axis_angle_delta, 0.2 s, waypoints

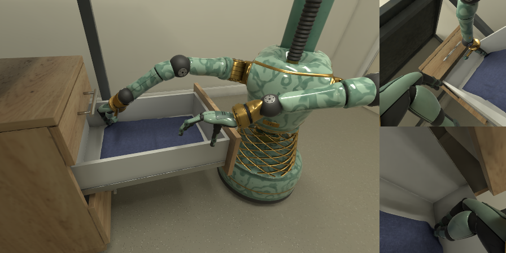R 370 -604 344, -11 -19 -98, 12 -98 18, 0, tips 11 34 105, 15 42 105, 3 39 106. L 422 -171 483, 22 -39 -89, -43 78 -45, 81, tips 13 10 103, 18 -89 104, 3 -89 105. Camera 804 -10 820, -73 -36 -59, -47 88 4

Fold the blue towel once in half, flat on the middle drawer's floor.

right position: 0.0 0.1 0.0; thumb: 0.2 1.5 -0.5; index: 0.1 -1.1 -0.4; middle: 0.1 -0.5 -0.2
left position: 0.0 0.0 0.0
